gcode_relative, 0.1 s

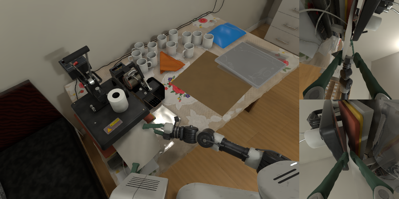R 521 399 904, 12 98 -16, -6 -15 -99, 1. L 297 396 918, 100 -1 -8, 8 10 99, 30. Camera 95 205 1779, 57 19 -80, 17 -98 -11

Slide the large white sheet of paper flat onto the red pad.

T1 G91 G1 X0.0 Y0.0 Z0.0 A0.0 B0.0 C0.0 S0.0
T2 G91 G1 X-1.7 Y-3.5 Z0.1 A0.0 B0.0 C0.5 S17.6
